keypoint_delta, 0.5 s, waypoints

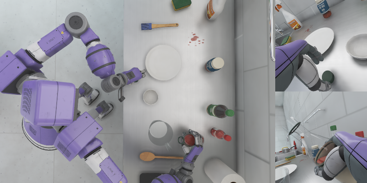R 229 994 -172, -19 48 86, 73 -52 45, 16, tips 15 28 122, 21 63 122, 4 54 123, -12 61 119. L -27 1077 101, 4 100 0, -86 3 -52, 57, tips 15 -11 124, 23 -83 125, 6 -83 125, -10 -40 66. Camera 2036, -2 100 3, 100 2 0

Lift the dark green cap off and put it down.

R500498500511494507489509493t503528491i499489497m501496499r501496499 L506478491530508504554480460t500500501i500500500m500500500r500500500
